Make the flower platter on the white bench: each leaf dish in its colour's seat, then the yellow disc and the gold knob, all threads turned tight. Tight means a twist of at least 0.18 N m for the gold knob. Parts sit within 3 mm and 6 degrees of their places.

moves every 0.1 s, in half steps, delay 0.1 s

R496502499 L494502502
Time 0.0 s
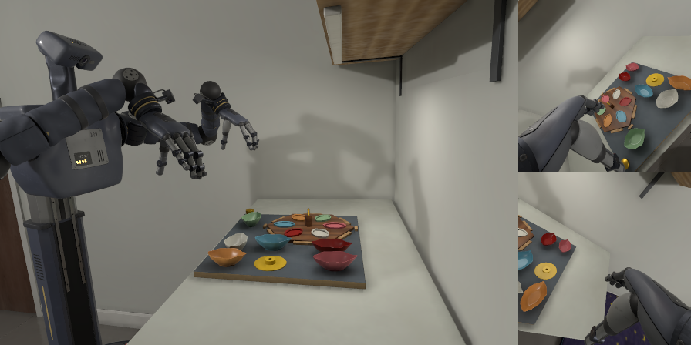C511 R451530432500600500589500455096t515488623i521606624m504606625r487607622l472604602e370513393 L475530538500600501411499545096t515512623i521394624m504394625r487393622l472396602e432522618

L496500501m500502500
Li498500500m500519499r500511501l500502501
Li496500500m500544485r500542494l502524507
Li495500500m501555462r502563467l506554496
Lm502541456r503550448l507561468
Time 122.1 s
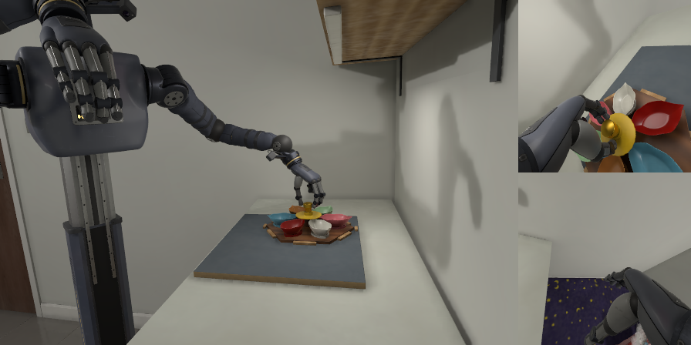C511 R442497367499600499564499423096t515488623i521606624m504606625r487607622l472604602e350481361 L533580524499600499415500552038t515480624i524427625m507427625r490460566l479461559e444518582

L494496489504398499500
L494498487503394501500
L494500487503392501500
L492500490503392503500
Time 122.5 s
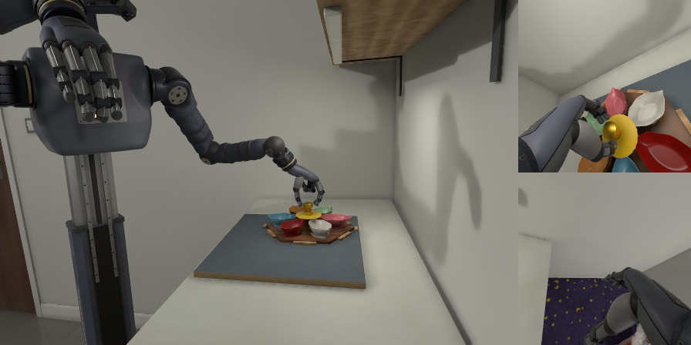C511 R442497367499600499564499423096t515488623i521606624m504606625r487607622l472604602e347482360 L533579524500600498401500483038t515480624i524427625m507427625r490460566l479461559e441538567

L494502494503392503500e558542395
L495504497503402503500e560524407
L497504505503418503500
L497506511501440504500
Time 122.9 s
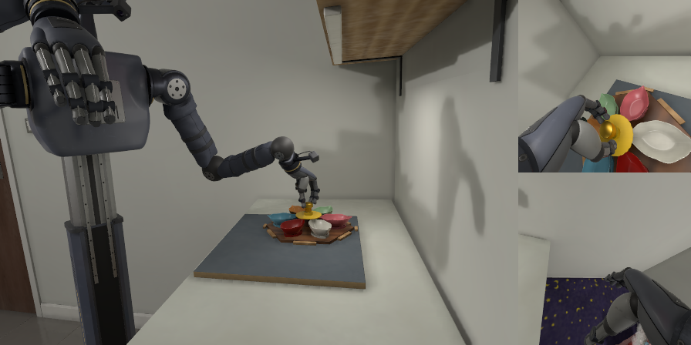C511 R441498364500600500564500423096t515488623i521606624m504606625r487607622l472604602e347482360 L533578521501600499441500419039t515480624i524427625m507425626r490460566l479461559e449549545

L497508516501462504500m499503499
L495508518499482504500m499506499
L496510520499494503500m499508498
Lm499509498
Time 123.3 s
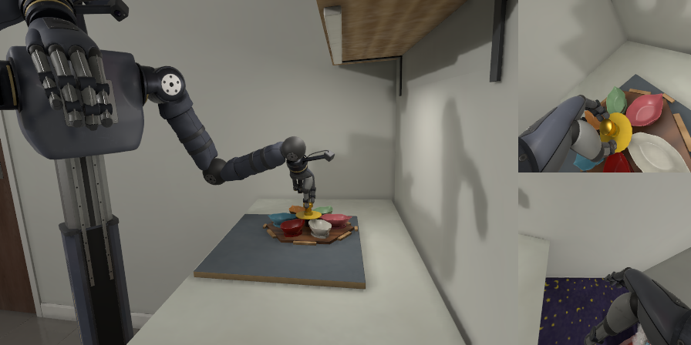C511 R441499362500600500564500423096t515488623i521606624m504606625r487607622l472604602e351481361 L533578520501600500469501405043t515480624i524424626m507420626r490460566l479461559e453550537

L497510518i499503500m499509498
Lt500498500i500503500m499503499
L496502501501500502500t500496500i500505500m500497500
L495502497t500496500i500505500
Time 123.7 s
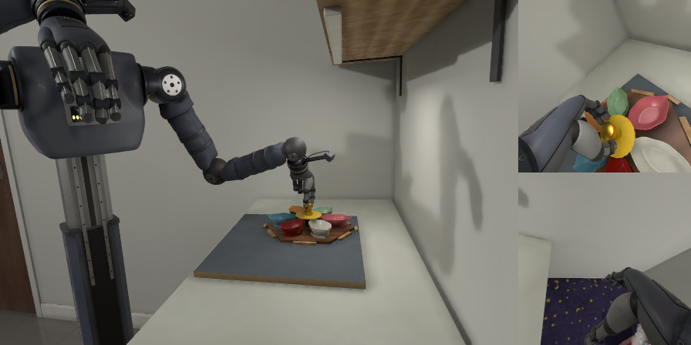C511 R442498367500600499564499423096t515488623i521606624m504606625r487607622l472604602e352480361 L533579523500600499469500405036t515479624i524427625m506429624r490460566l479461559e452550538

L494502496t500496500i500505500m501497501
Lt500495500i500505500
L496504499i500501500
Lt500496500
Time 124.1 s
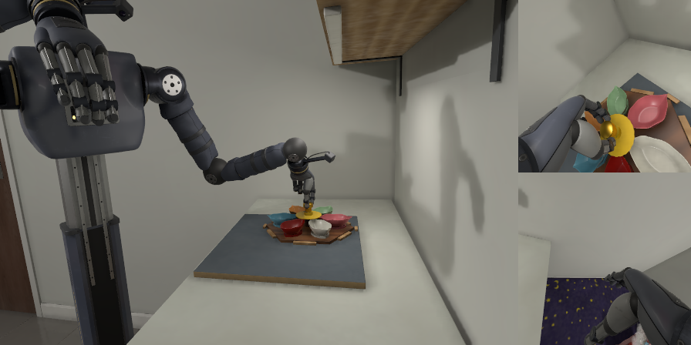C511 R441498365500600499564500423096t515488623i521606624m504606625r487607622l472604602e351481361 L533579522500600500469500405031t515474624i524431626m506425625r490460566l479461559e453550537

L497506505500508500500t500496500
L498506507498518501500t500496500
L496504506498536501500t500497499i499505499m500502500
L495504504500556500500t500491497i499507498m500505499r500500498l500499499
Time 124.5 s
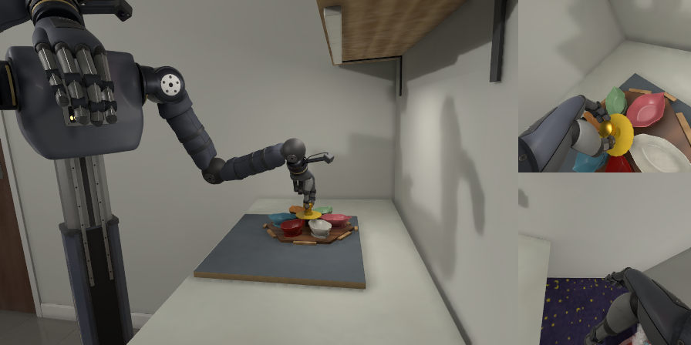C511 R441498365500600499564500423096t515488623i521606624m504606625r487607622l472604602e352480361 L533580522500600500463500407029t515472625i524430626m507425625r490460566l479461559e451550539

L495504504500578500500t500485495i499508498m500507498r500500497l501500497e484476566
L495502504500594500500t500484495i499508498r500500497l501500497
L496502506499602498500r500500497l501500497
L497502505497604499500t500486496r500500497
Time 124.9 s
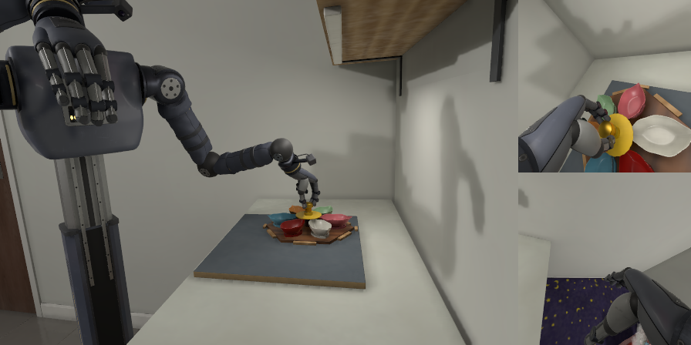C511 R441498365500600499564500423096t515488623i521606624m504606625r487607622l472604602e352480361 L533580522499600500422500438026t516471624i524431625m507429625r490460563l479461557e444545555

L497502505498606501500r500500497l500500498e508428584
L499502504499606498500r500500497l500500498
L499502504499602498500
L499502503497596499500r500499498l500499498
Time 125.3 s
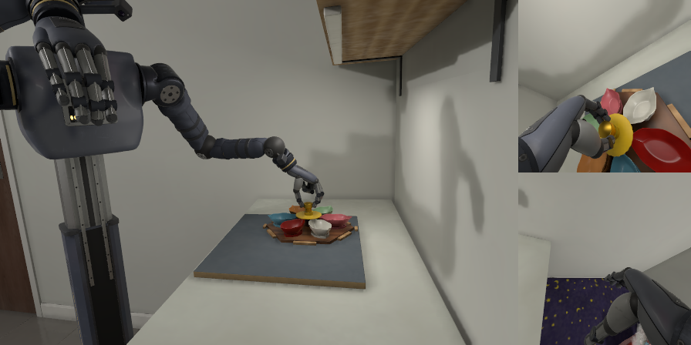C511 R441498365500600499564500423096t515488623i521606624m504606625r487607622l472604602e352480361 L532580522499600501400499510026t515472624i524432625m507429624r490460560l479461554e440530575

L499504503498590501500
L501502502498582501500
L501502502497576499500r499499499l500499499e572464487
L500502500497578499500
